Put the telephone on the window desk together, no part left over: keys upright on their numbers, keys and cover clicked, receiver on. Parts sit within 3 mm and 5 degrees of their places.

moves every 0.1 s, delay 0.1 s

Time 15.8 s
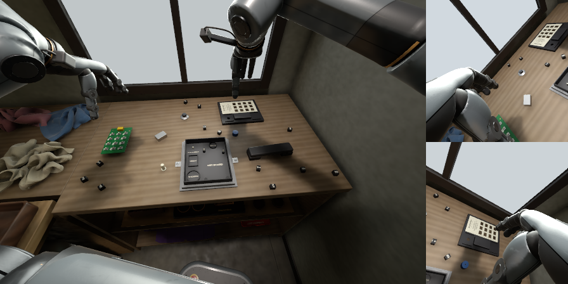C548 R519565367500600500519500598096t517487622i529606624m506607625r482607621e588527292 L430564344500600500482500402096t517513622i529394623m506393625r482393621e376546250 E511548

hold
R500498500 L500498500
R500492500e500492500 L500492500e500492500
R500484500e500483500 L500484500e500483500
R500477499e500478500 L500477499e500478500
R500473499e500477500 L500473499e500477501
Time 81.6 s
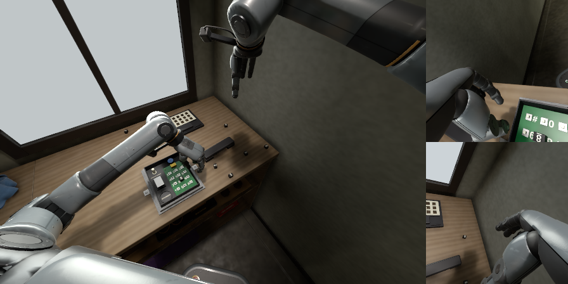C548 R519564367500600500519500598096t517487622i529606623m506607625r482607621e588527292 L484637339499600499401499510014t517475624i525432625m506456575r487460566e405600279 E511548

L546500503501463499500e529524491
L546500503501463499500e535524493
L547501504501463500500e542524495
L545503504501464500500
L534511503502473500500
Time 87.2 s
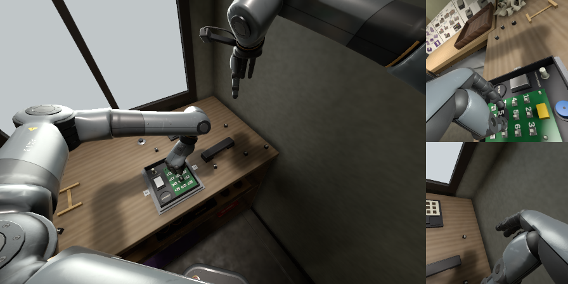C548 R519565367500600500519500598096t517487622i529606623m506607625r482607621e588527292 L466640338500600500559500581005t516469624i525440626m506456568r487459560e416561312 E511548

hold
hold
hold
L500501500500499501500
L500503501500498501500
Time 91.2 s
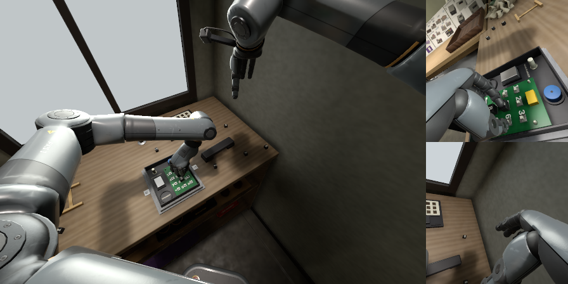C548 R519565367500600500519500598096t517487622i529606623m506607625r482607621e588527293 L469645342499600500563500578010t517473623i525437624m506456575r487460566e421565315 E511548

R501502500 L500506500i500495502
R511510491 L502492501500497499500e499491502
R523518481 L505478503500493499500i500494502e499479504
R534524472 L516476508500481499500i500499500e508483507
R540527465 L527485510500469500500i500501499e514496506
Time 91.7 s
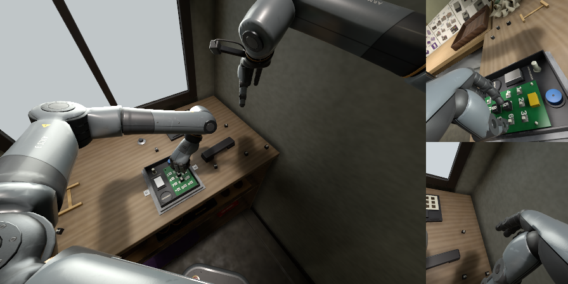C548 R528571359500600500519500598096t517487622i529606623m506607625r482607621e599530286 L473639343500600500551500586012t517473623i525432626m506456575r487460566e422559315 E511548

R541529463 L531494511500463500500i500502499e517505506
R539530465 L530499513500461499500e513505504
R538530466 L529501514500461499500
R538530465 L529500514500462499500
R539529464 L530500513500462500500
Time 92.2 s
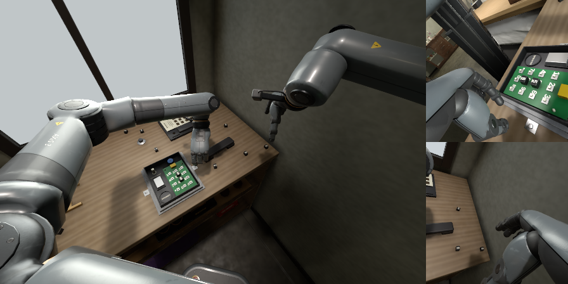C548 R549587340500600500518500598096t517487622i529606623m506607625r482607621e619534264 L489637350499600500483500598011t517473623i525434625m506456575r487460566e429562318 E511548

R540529464 L530500513500462500500
R539529465 L531500513501462499500
R539529464 L530500513501462499500
R539529465 L530500513501461499500
R537528466 L530500513501461499500
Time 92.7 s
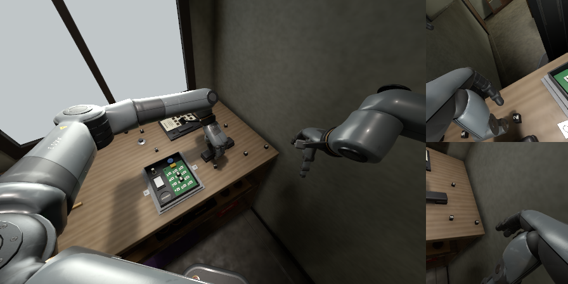C548 R571603321499600500518500598096t517487622i529606623m506607625r482607621e628532235 L505637358499600499422500562011t517473623i525434625m506456575r487460566e429565317 E511548

R531523472 L530500513501462499500e496497500
R523517479 L530501513501462500500
R512510489 L530500514501462500500
L530500514501462499500
L529501513501463499500
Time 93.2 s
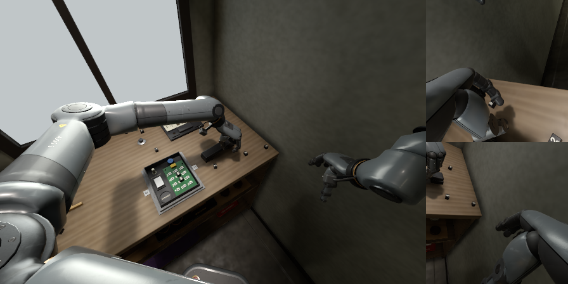C548 R581611312499600500519500598096t517487622i529606623m506607625r482607621e627529222 L522638366499600499400499496011t517473623i525434625m506456575r487460566e430562318 E511548

L529501511501464499500e510503502
L530500511502464499500e513520499
L530502511502464499500e519529497
L525509510502469499500e522528496
L518518507502478500500e522523496
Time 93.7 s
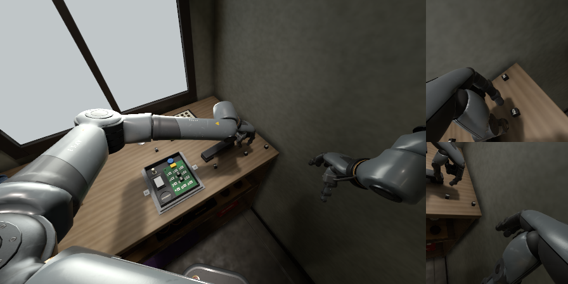C548 R581611312499600500519500598096t517487622i529606623m506607625r482607621e627529222 L537639372500600498423499436011t517473623i525434625m506456575r487460566e439571318 E511548

L509515504501488500500
L503507501
R500499500
L500500499501500500500
hold
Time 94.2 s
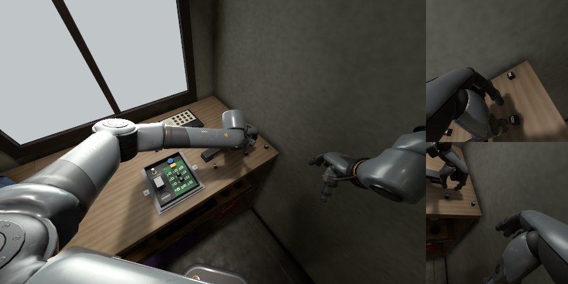C548 R581611312499600500519500598096t517487622i529606623m506607625r482607621e627528222 L539643373500600499430500428011t517473623i525434625m506456575r487460566e443574317 E511548

hold
L500512500
L499523501
L499526501
L500522500
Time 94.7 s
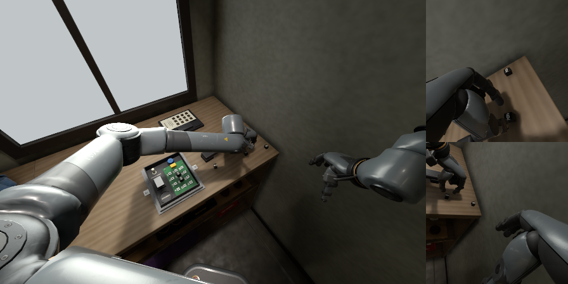C548 R581611312499600500519500598096t517487622i529606623m506607625r482607621e627528222 L539651373500600499430500428011t517473623i525434625m506456575r487460566e445578316 E511548

L500514500
hold
L500500500501499500500
hold
L500500500500500500500
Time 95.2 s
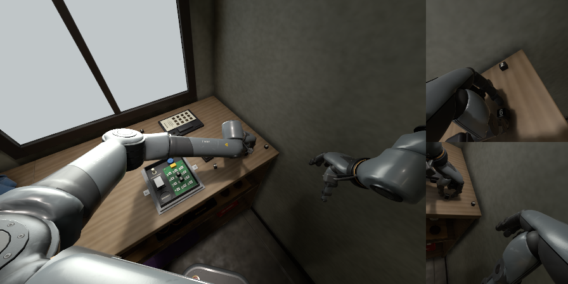C548 R581611312499600500519500598096t517487622i529606623m506607625r482607621e627528222 L539654373500600500431500428011t517473623i525434625m506456575r487460566e446580315 E511548

hold
hold
Lt500498500i500502500
Lt500496500i499505500
Lt500496500
Lt500496500i499505500
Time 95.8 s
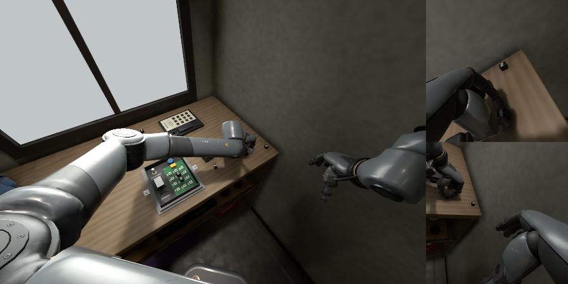C548 R581611312499600500519500598096t517487622i529606623m506607625r482607621e627528222 L539654373500600500431500428006t517470623i525438625m506456575r487460566e446580315 E511548

Lt500496500i499505500
Lt500496500i499505500
Lt500499500i500502500
Lt501496499i500505498m500500498r500500499
Lm500500497r500500497
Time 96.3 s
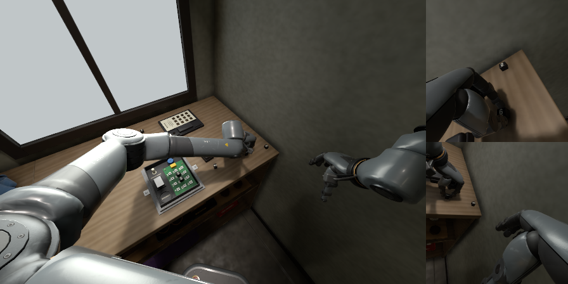C548 R581611312499600500519500598096t517487622i529606623m506607625r482607621e627528222 L539654373500600500431500428002t516468624i525441625m506456574r487460566e446580315 E511548

L500498500t501494498i500506498m500500497
L500495500m500500497r500500497
L500483500t501494499m500500497r500500497
L499471499500499500500m500500497
L494463497500496500500e486482506
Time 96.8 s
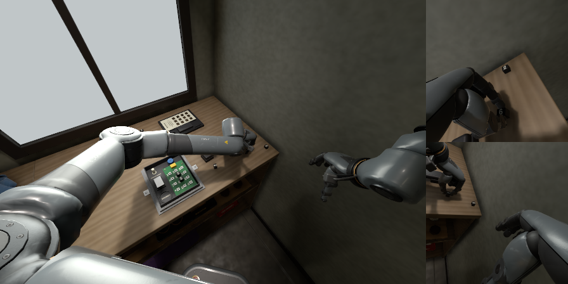C548 R581611312499600500519501598096t517487622i529606623m506607625r482607621e627528222 L539649373500600500431500428002t516467624i525441625m506456570r487460562e445579315 E511548

L486465494500491500500
L471476488499480500500
L456491481499470500500
L448498478500465500500
L447500477500463501500e469508486
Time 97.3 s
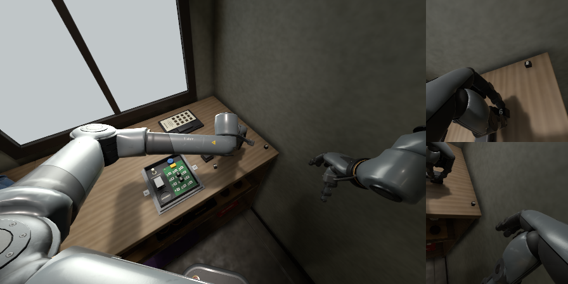C548 R581611312499600500519501598096t517487622i529606623m506607625r482607621e627529222 L522637366501600500466501406001t516467624i525441625m506456568r487460561e427577312 E511548

L448501477499463501500
L448501478499463501500
L448501478500463501500
L447502477500463501500
L447502477499463501500e482507484
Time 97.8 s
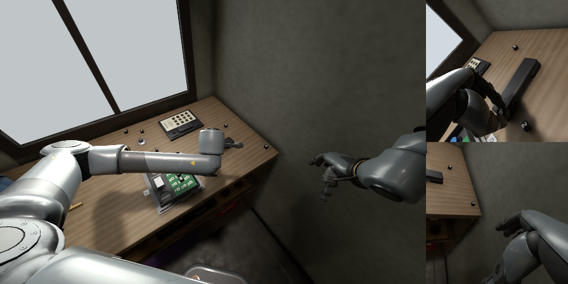C548 R581611312499600500519501598096t517487622i529606623m506607625r482607621e627529222 L494637353501600501534501406001t516467624i525441625m506456568r487460561e414582303 E511548

L447502478499464501500e482506484
L452504479499466501500e484508483
L458509482499470501500
L472516488499481501500
L487521494499491501500
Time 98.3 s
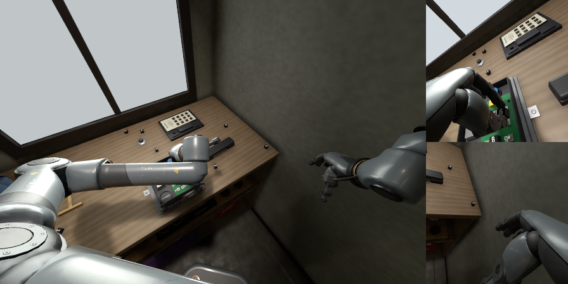C548 R581611312499600500519500598096t517487622i529606623m506607625r482607621e627529222 L471640343501600501578500437001t516467624i525441625m506456568r487460561e406586295 E511548

L496515498499496501500
hold
L500501499500500501500
L499500499
hold
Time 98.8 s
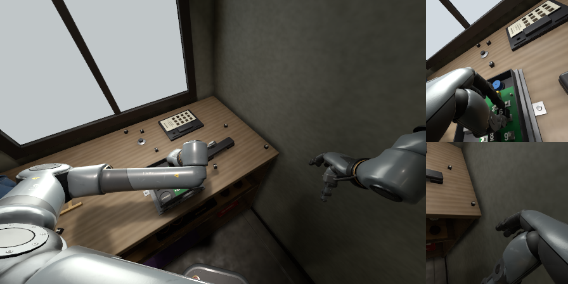C548 R581611312499600500519500598096t517487622i529606623m506607625r482607621e627529222 L470644343500600500580500440001t516467624i525441625m506456568r487460561e406588294 E511548

L500502499501500500500
L501504498502500501500
L501505498502499501500
L500505499
L499505500
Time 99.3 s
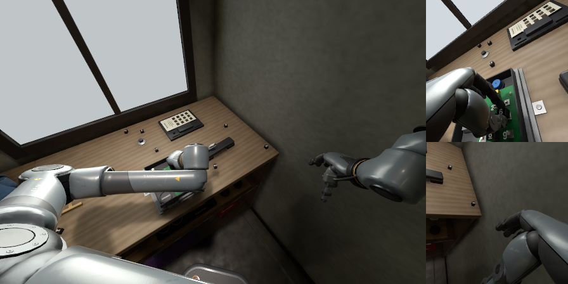C548 R581611312499600500519500598096t517487622i529606623m506607625r482607621e627529222 L470646342498600503580503440001t516467624i525441625m506456568r487460561e407589293 E511548

L500505500
hold
L500502500
hold
hold
